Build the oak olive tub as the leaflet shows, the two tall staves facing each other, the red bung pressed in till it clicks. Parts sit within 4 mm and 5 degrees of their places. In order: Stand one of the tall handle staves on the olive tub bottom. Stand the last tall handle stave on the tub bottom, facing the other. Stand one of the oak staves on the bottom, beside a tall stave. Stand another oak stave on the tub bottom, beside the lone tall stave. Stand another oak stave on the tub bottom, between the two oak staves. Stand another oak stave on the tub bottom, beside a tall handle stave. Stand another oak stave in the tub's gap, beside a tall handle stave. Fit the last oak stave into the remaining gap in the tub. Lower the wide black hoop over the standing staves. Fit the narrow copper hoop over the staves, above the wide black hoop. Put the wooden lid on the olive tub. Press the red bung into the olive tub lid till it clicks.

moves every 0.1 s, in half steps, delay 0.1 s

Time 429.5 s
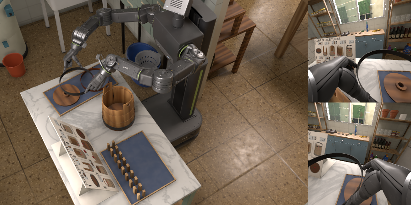C555 R403852554521584450408500461062t512488603i512589603m505537562r492534555l482532550e438842653 L430851526454586520541500591062t513511603i512410603m505464563r491466555l482467550e523806501

R603412460498510501500t502503501i505495502e493428472 L582414454503516507500
R614428457500512500500e496410469 L592430452502518504500i505507503e570490471
R625456452500512500500e502408462 L600456446503520501500i505508503e620506454
R631480449500514500500t502503501e506410453 L606482443502522499500e625530456
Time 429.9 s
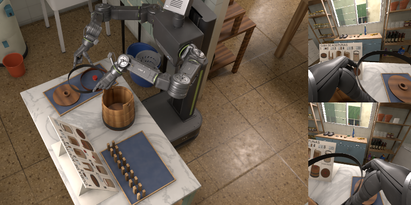C555 R420838547516584448405500470061t512489603i513589604m505537562r492534555l482532550e437830649 L444837518452584526548500588061t512511603i512409603m505464563r491466555l482467550e541802492

R628500448500514500500e514414445 L603502442501520502500t503497500i505509503
R619506452500512500500e519416442 L593508449500518500500t503497500
R592508465500508500500i505496501e521428450 L571508464500516500500t503497500i505511504
R564506476499504498500t502503501i505496501e519444465 L548504479t504497500
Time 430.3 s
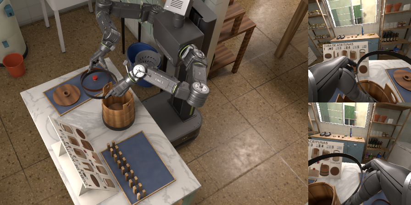C555 R442838537510584447402499480061t513489603i513589604m505537562r492534555l482532550e440811639 L463837506455584531557500582060t512509603i513408602m505464563r491466555l482467550e567810484

R535502490e514464478 L524502495500508500500i505512504
R518500496i505497501 Li505513505
R508498498500498500500i505497501 L502500508t503497501i505514505
Rt502503500i505497501
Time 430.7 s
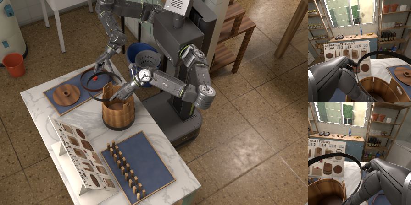C555 R446838536510584447402500481061t513490603i513589603m505537562r492534555l482532550e441807637 L466837504456584532559500581060t513509602i513408603m505464563r491466555l482467550e571811484

Ri505497501 Li505515505
Ri505498501
Lt502497501i504513504
Rt503503500 Li504513504
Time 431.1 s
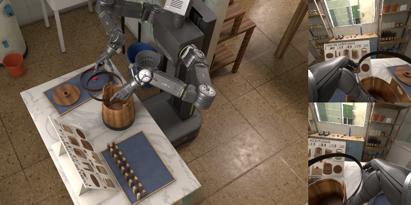C555 R446838536510584447402500482060t511491603i513591603m505537562r492534555l482532550e442806636 L467837504456584532559500581059t513509603i513411604m505464563r491466555l482467550e572812484

Rt504502500
Rt505502500
hold
B497503500
Rt505501501 Lt502498500i505511503 B488510501
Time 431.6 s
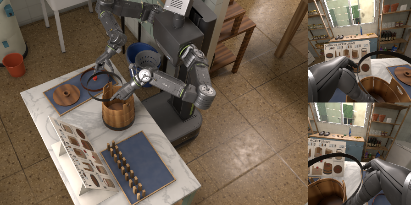C555 R446838536510584447402500481060t511492602i513592603m505537562r492534555l482532550e442806636 L467837504456584532559500581058t513509603i513412604m505464563r491466555l482467550e572812484

Rt506501501i505495502 B478518502
Lt502498500 B473523503
B476520503
Rt507502500 Li505509503 B487511501
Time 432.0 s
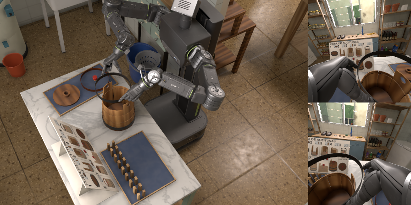C555 R459838534510584447402500481061t511491603i513591603m505537562r492534555l482532550e452806634 L480837501455584532558500581057t513509603i513413605m505464563r491466555l482467550e583812482

Li505508502
Rt506502500
hold
Li505508502
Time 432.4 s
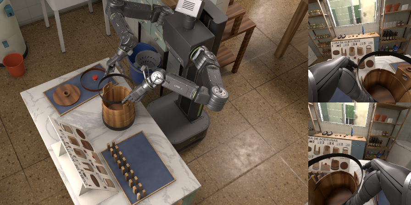C555 R459839533511584447402501481060t512491602i513591603m505537562r492534555l482532550e456807634 L480838501456584532558500581057t513508603i513413604m505464563r491466555l482467550e586811482

hold
Rt505502501i505495502 Li505507502
hold
hold
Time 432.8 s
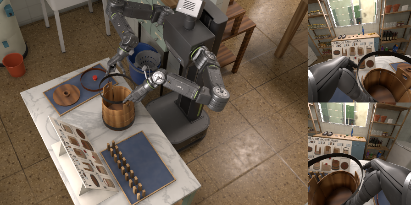C555 R462838533510584447402500481060t512491602i513591603m505537562r492534555l482532550e456806633 L482837501455584532558500581057t513508603i513413604m505464563r491466555l482467550e587812482

Li506506501
Li506505501
Rt505502500 Li506504501
Li506504501
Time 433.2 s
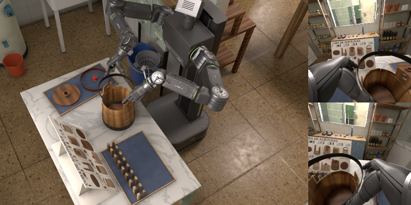C555 R461838533511584447402500481060t512491603i513591603m505537562r492534555l482532550e456806633 L482837501456584532558500581057t513508603i513412604m505464563r491466555l482467550e587812482

Ri505494502 Lt503499500i506503501
Ri505494502 Li506503501
Ri505494502
Ri505494502 Li505503501
Ri505494502 Li505502500
Ri505494502
Ri505494502
Ri505494502
Ri505494502 Li505502500
Ri505494502
Ri505494502
Ri505494502 Li505502500
hold
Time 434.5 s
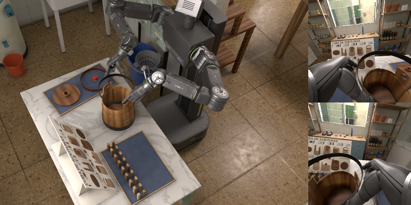C555 R461838533510584447402500481060t513491602i513591603m505537562r492534555l482532550e456806633 L482837501456584532559500581058t513507602i513409603m505464563r491466555l482467550e587812482

hold
Li505502500
hold
hold
Ri505493502
hold
hold
hold
hold
Ri504494502
hold
hold
hold
hold
hold
Li504502501
hold
hold
hold
Li504503501
Li504503501
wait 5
R506504499 L501504511
R507510501e502494499 L501510511
R508520503e504486503 L502520514499502498500
R509528505i504493502e506480504 L505528515
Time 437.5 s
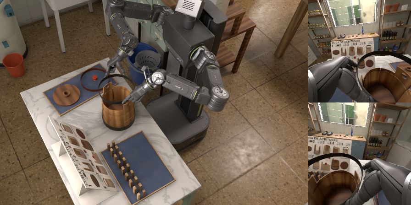C555 R461840533511584447402500481060t513491602i513591603m505537562r492534555l482532550e456805634 L482839501456584532559500581058t513507602i513409603m505464563r491466555l482467550e587812482

R509532505e504488503 L505534515
R509532505499498498500e502496499 L504534514i505503501
R507530501e499502498 L501532511i505503501
R506530499 L501530511
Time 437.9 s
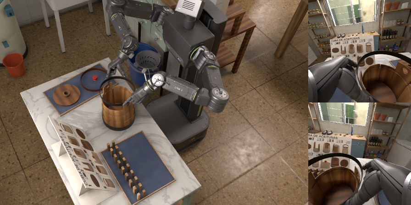C555 R462845534511584447402501481060t513491602i513591603m505537562r492534555l482532550e457804634 L483844502456584532559500581058t513507602i513409603m505464563r491466555l482467550e587813481

R504534500i503494502 L500536509i505503501
R504542500 L500542509
R504548498 L500550509
R504552498 L500554509i504503501
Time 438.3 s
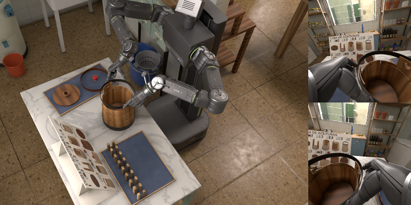C555 R462852534511584447402501481060t513491602i513591603m505537562r492534555l482532550e456806634 L483851502456584532559500581058t513508602i513409603m505464563r491466555l482467550e587816481

R505554497i504495502e495526489 L500556509
R506554499 L500556509
R506554499 L500554509
R506550499 L501552511
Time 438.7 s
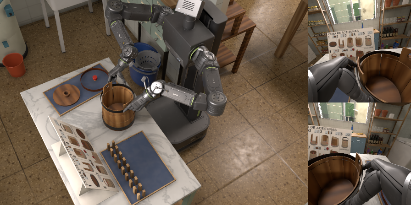C555 R462862534511584447402501481060t513491602i513591603m505537562r492534555l482532550e455811632 L483861502456584532559500581058t513508602i513409603m505464563r491466555l482467550e587820480

R505542497 L501544511
R505534497 L500536509i504504501e493504499
R505532497 L500532509e493502499
R504532500 L500532509e488508499
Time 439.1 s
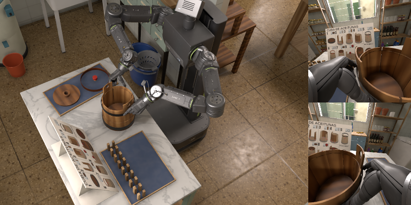C555 R462869534511584447402501481060t513491602i513591603m505537562r492534555l482532550e454816631 L483869502456584532559500581058t513508602i513409603m505464563r491466555l482467550e586822480

R504536498i504495501 L500536509
R504540498 L498540510
R505544497i504496501e497538495 L500544509
R504542498 L500544509e487516500
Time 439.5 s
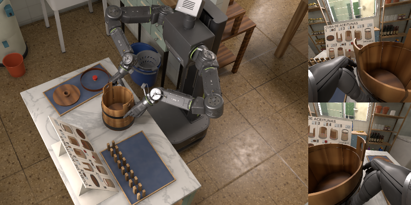C555 R462876534511584447402501481060t513491602i513591603m505537562r492534555l482532550e453819630 L483875502457584532559500581058t513508602i513409603m505464563r491466555l482467550e585824480

R504542498 L500544509
R504540498 L499540512i505503501
R506534499i504496501 L501534511
R505524497 L500524509
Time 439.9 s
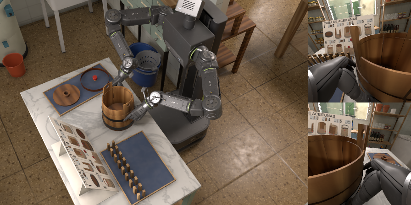C555 R462885534511584447402501481060t513491602i513591603m505537562r492534555l482532550e453826629 L483884502457584532559500581058t513508602i513409603m505464563r491466555l482467550e584828480

R505512497 L500514509
Ri504496501
Ri504496501
Ri504496501 Li505504501
Ri504496501
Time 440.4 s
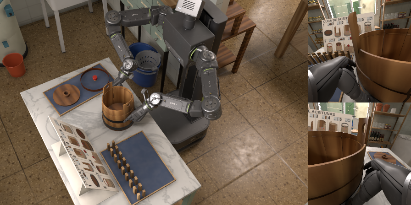C555 R462886534511584447402501481060t513491602i513591603m505537562r492534555l482532550e453828629 L483885502456584531558500581058t513508602i513409603m505464563r491466555l482467550e584829480

Ri504496501
Ri504496501
Ri504496501
Ri504496501 Li504504501
Li504504501
Li504504501
Li504504501
hold
Ri503496501
hold
hold
Ri503497501
hold
hold
R504500498
hold
hold
hold
Ri503496501
Ri503496501
Ri503496501
Ri503496501 Li504504501
Li504504501
Li504504501
Li504504501
Li504504501
Ri502496501 Li504504501
Li504504501
Li504504501
Li504504501
hold
hold
Li504505501
Li503505501
hold
hold
hold
Ri503496501
Ri503496501
Ri503496501
Ri503496501
Ri503496501
Ri503496501
Ri503496501
Ri503496501 Li504504501
Ri503496501 Li504504501
Ri503496501 Li504504501
Ri503496501 Li504504501
Ri503496501 Li504504501
Ri503496501 Li504504501
Ri503496501 Li504504501
Ri503496501 Li504504501
Ri503496501 Li504504501
Ri503496501 Li504504501
Ri503496501 Li504504501
Ri503496501 Li504504501
Ri503496501 Li504504501
Ri503496501 Li504504501
Ri503496501 Li504504501
Ri503496501 Li504504501
Ri503496501 Li504504501
Ri503496501 Li504504501
Ri503496501 Li504504501
Ri503496501 Li504504501
Ri503496501 Li504504501
Ri503496501 Li504504501
Ri503496501 Li504504501
Ri503496501 Li504504501
Ri503496501
Ri503496501
Ri503496501
hold
hold
Li505504501
Li505504501
Li505504501
Li504504501
Li504504501
Li504504501
Li504504501
Li504504501
Li504504501
Li504504501
Li504504501
Li504504501
Li504504501
Li504504501
Li504504501
Li504504501
Li504504501
Li504504501
Li504504501
Li504504501
Li504504501
Li504504501
Li504504501
Li504504501
Ri504496501 Li504504501
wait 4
Li503504501
Ri503495501 Li503504501
Li503504501
Li504504501
Li504504501
Li504504501
Li504504501
Li504504501
Li504504501
Li504504501
R504498505 L505498506i504504501
R501496513 L512496501i504504501
R498486529i502496501 L527486492i504504501
R495470542 L536468483
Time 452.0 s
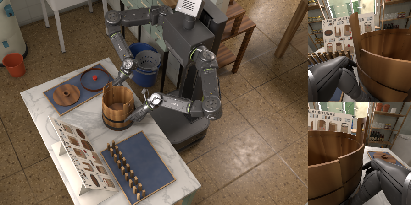C555 R462886535511584447402501480058t515492602i514588604m505537562r492534555l482532550e453828630 L484885502456584532559500581057t515508602i515411604m505464563r491466555l482467550e585829480

R497430537t499499501i500501499e495458542 L533426485t498502501i501500499
R499392522t497497501i498504498e502430532 L516386492t497503501i497496499
R498366510i498505498e507418523 L504362500e517454508
R494366507504498498500t498499500e512420521 L499356507i497496498
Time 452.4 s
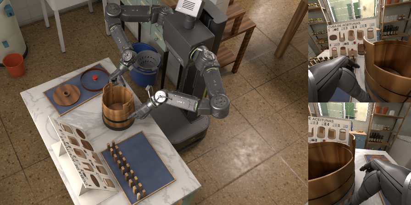C555 R461869541511584447402501480058t514490603i514585605m505537562r492534555l482532550e453817638 L488868499456584532559500581059t513510603i514413605m505464563r491466555l482467550e593824481

R471412514514492493500t499500500 L491354518
R444470526527484487500 L479358532501502497500
R421530539531474481500 L467366548i500499500
R409566551528468476500 L456374562501504497500e433430512
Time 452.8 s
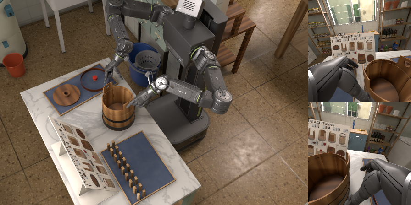C555 R455860543519588457404508475059t513489603i513586605m505537562r492534555l482532550e454810642 L486846502457584533560499580060t513510603i513412604m505464563r491466555l482467550e592816481

R404582565519464475500 L450380572e423422520
R407582574510462478500 L448384577502504499500
R409576584499462483500 L442398589502504499500
R410570591492464488500 L436422598502504499500
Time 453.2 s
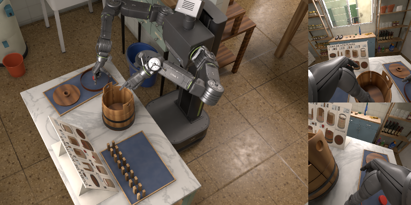C555 R439874555540588473414526456059t513490603i513586605m505537562r492534555l482532550e452818651 L477824514459585534561498579060t513510603i513411604m505464563r491466555l482467550e579803484

R410562595484468494500 L428468606500504500500
R410558601478470501500 L427514609500506500500e398468546
R412552605475474507500 L434562599e406490539
R417546607473478513500 L443592586499504503500e413510532
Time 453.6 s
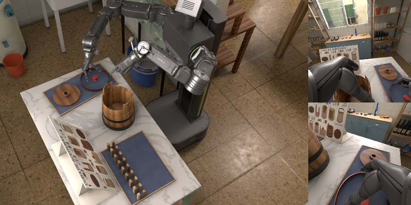C555 R423885572549583474426524437059t513490603i513586605m505537562r492534555l482532550e453830663 L464820533461585535563497577060t513510603i513411604m505464563r491466555l482467550e561794492

R426540605475484518500 L452612573e419530525
R435532597477488522500 L459624563499504503500e422540523
R451524576482492519500 L464630556
R467514553488494512500 L467632553501504502500
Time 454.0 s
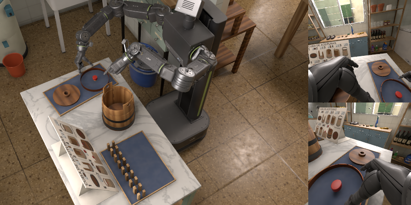C555 R408892591542583464431504428059t513490603i513586605m505537562r492534555l482532550e458841675 L454843548461585535565498576060t513510603i513411604m505464563r491466555l482467550e543799498

R484508527494498507500 L470632549502502504500e431568523
R496502511 L471634547502502504500e432572529
R503498501499500503500 L472634544e436580532
L474634543499502503500e441586534
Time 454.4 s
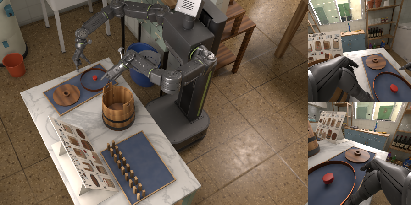C555 R406894595540584463432500427059t513490603i513586605m505537562r492534555l482532550e459842676 L449864555461584536566498575060t513510603i513411604m505464563r491466555l482467550e533808502

R504498498 L477628540499502503500e447588538
L479618536e459580535
L486592526501502502500e472576526
Re497498495 L491562518e484568514
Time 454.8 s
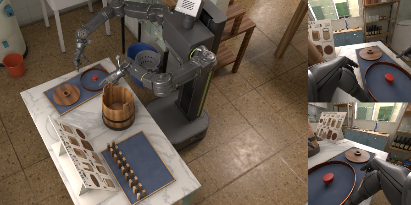C555 R406894595540584462432500427059t513490603i513586605m505537562r492534555l482532550e459842677 L444886563461584537567499574060t513510603i513411604m505464563r491466555l482467550e523823508

L496532506501500502500e497546504
hold
hold
hold
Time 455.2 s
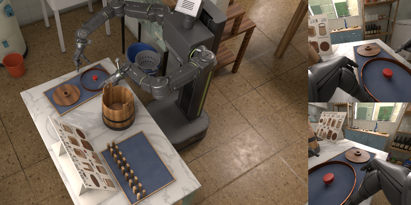C555 R406894595540584462432500427059t513490603i513586605m505537562r492534555l482532550e459842677 L443892564460584537567499574060t513510603i513411604m505464563r491466555l482467550e522832510

hold
hold
hold
R502498499 L502498499
L500498500
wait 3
R504504500 L502506499
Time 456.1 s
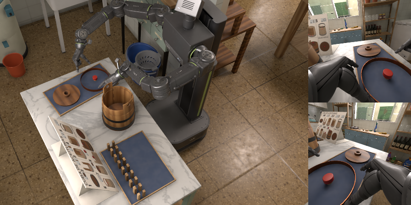C555 R406894595540584462432500427059t513490603i513586605m505537562r492534555l482532550e459842676 L443892564460584537567499574060t513510603i513411604m505464563r491466555l482467550e522832510

R506514499 L502516499
R508524498 L500526500
R508530498 L497532499498498501500
R510532498502500499500 L495536498
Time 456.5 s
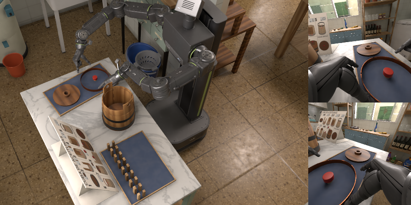C555 R406896595540584462432500427059t513490603i513586605m505537562r492534555l482532550e459843676 L442895564460584537567499574060t513510603i513411604m505464563r491466555l482467550e522834511

R510532498 L495536498
R513528494 L494530501
R514520491 L494522505
R515510491 L493512508e490506516
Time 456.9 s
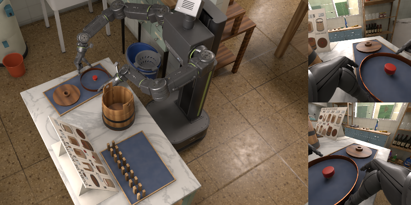C555 R407902594540584463432500427059t513490603i513586605m505537562r492534555l482532550e459845675 L441901564460584536567500575060t513510603i513411604m505464563r491466555l482467550e521838512

R515504489 L492506511
R513500490 L493500508
R511498490 L494498507
R510498493i500504499 L496498506
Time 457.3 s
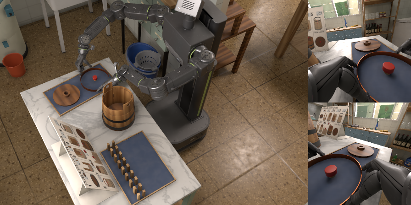C555 R409904593540584463432500427060t512489603i513586605m505537562r492534555l482532550e459846675 L439903566460584536566500575061t511511603i512410603m505464563r491466555l482467550e519839515

Lt503499501
R507490497i502503499 L499490503501500502500i502502501
R505476497t504502501 L501476502t505498501
R505452497t505503501 L501452502i502503501
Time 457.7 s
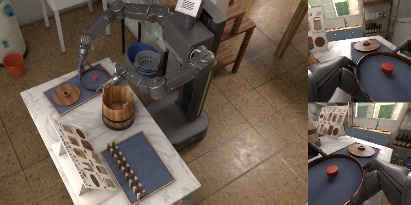C555 R410903592540584463432501427063t509488602i511591603m505537562r492534555l482532550e459846676 L439903566460584536566500575062t510512602i511409603m505464563r491466555l482467550e519839515

R505430497t506503501i502498501 L503432501t506498501i503503501e499456494
R505412497t507503502i503497502e500458513 L504414503i503504502
R505402496 L504404503t506497502
R506398495t508504502i503496502 L503398501i503504502
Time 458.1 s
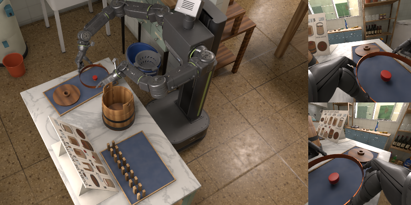C555 R410893592540584463432500427064t510488602i512592602m505537562r492534555l482532550e459841678 L439893566459584536566500575063t511512602i512409603m505464563r491466555l482467550e519833514

R510394489 L505394496t506496502
R518388481500502500500t508505502i502496502 L511388486500502500500i503504502e518436483
R526380470500504500500t508506502 L519382474500504500500t507495502e531428472
R535376457500506500500 L525378460500506500500i503505502e543428464
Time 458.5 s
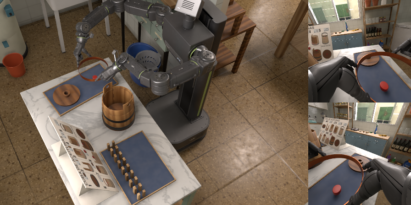C555 R411875591540584463431500427064t511487602i512591603m505537562r492534555l482532550e459834680 L439875565459584536566500575062t511512603i512410603m505464563r491466555l482467550e522822511

R540376448t509506503 L530374451500506500500t507495502e554432459
R544376444498506501500t509507503i502496502 L532376445500508500500t507495502e560438459
R547380440499506498500i502495502 L535380442500508500500e565446459
R557396427499508498500t509508503 L543398427501510502500t508494502i503506502e576462451
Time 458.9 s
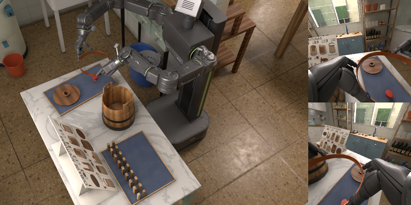C555 R416854583538584462429500429063t511487602i513590603m505537562r492534555l482532550e458826678 L444854556461584537569500573062t512512603i513410603m505464563r491466555l482467550e531810503

R568420413500510500500t510508503 L552420412501510502500e588478443
R578452397500512500500 L559452395500512500500e598500436
R585478390498514501500i502495502 L564480386500514500500e606520435
R588496386497514499500t510509503i502494502 L567498383500514500500e607532441
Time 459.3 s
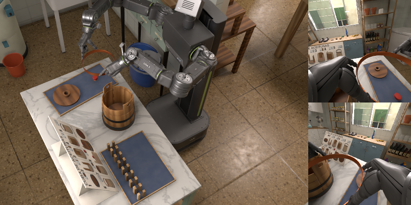C555 R427839567536584460425501434063t511488602i513590603m505537562r492534555l482532550e456817669 L454839539463584540574500568062t512512603i513410603m505464563r491466555l482467550e551806490

R590502385497514499500t511509503 L567504383500514500500t508493502i503507503e610532451
R590504385500514500500t511510503e491462405 L567504383500514500500
R588506386500514500500e495466399 L565504384500514500500t508493502i503508503
R583504390498514501500e500470396 L563506389500512500500i503509503
